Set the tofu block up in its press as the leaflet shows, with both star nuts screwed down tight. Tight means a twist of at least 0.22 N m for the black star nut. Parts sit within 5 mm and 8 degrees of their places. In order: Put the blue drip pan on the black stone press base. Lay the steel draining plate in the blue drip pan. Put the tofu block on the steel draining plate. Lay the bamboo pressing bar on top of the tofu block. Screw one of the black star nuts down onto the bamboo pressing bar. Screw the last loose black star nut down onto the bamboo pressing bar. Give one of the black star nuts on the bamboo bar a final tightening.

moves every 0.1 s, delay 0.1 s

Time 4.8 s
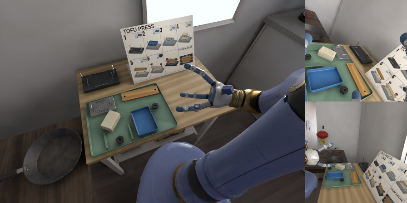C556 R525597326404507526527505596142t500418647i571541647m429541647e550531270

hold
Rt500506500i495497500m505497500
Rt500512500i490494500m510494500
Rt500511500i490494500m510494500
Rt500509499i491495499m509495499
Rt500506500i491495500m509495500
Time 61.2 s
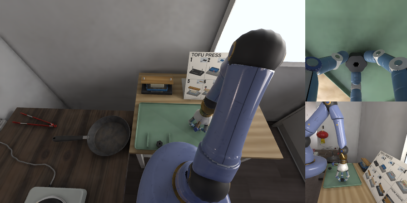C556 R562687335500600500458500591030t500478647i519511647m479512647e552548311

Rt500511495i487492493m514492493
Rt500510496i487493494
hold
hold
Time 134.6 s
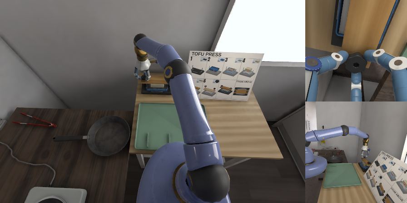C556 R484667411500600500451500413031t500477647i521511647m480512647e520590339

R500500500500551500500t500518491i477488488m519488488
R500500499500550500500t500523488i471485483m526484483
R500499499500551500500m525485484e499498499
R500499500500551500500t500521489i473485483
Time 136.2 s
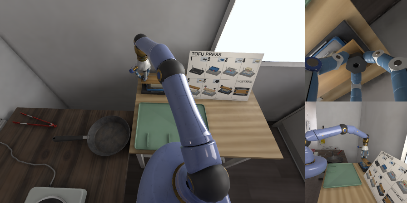C556 R484667411500600500475500597027t500479646i518511646m481511646e514588337

R500498500501530500500
R500498500501530500500
R500498500500530500500
R500498500500530500500i474484484
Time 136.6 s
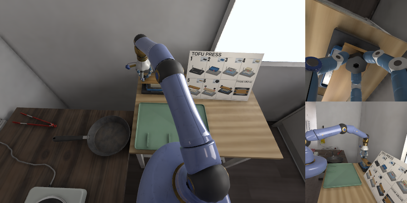C556 R484667411500600501521499598027t500479646i518511646m481511646e513587336

R500498500500530500500t500519491i477486487m522487487
R500498500500530500500t500520490i476485485m524486486
R500498500500530500500t500521489i474484483m525485484
R500498500500530500500
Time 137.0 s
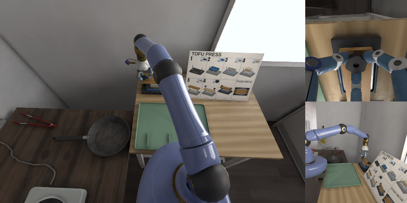C556 R484667411500600500562500579027t500479646i519510646m481511646e511587336

R500498500500530500500
R500498500500530500500t500519491i477486487m522487487
R500498500500530500500t500520490i475485485m524486485
R500498500500530500500t500521489i474484484m525485484
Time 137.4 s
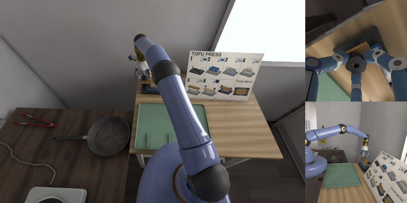C556 R484667411500600500591500542027t500479646i519510646m481511646e510587335

R500498500500530500500
R500498500500530500500
R500498500500530500500
R500498500500530500500
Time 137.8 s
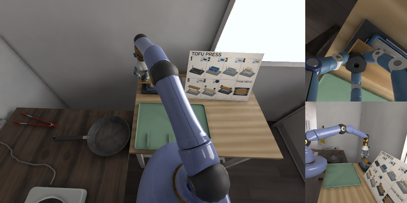C556 R484667411500600500600500498027t500479646i519510646m481511646e508588335

R500498500500530500500
R500498500500530500500
R500498500501530500500
R500498500501530500500
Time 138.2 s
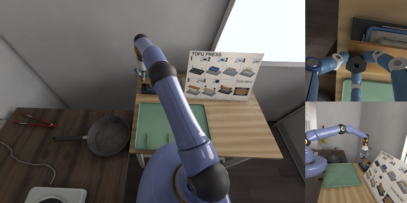C556 R484667411500600500589500454027t500479646i519510646m481511646e507588335

R500498500500530500500
R500498500500530500500
R500498500500530500500
R500497500500528500500
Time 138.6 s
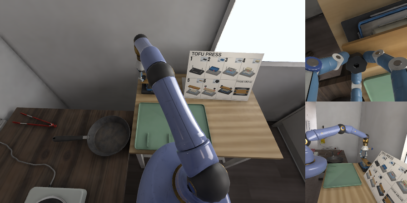C556 R484667411500600501559501419027t500479646i519510647m482512646e505588334

R500497500500518500500
hold
hold
R500498500500495501500t500516492i479488488m519487489
